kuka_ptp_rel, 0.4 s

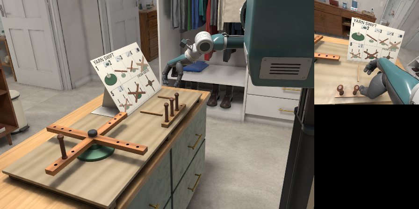R joints -48 52 37 129 44 -53 58, 377 -383 208, 21 30 -93, 84 -55 2, 42, tips 15 19 124, 24 76 126, 6 75 125, -10 40 65, -21 39 60. Torso joints 684. Base. Camera 169 756 619, 22 -89 -40, -98 -22 -4

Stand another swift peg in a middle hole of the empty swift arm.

PTP_REL {A1 0.78, A2 -9.46, A3 3.05, A4 -6.76, A5 4.93, A6 2.30, A7 -14.06}
GRIP(42.0)
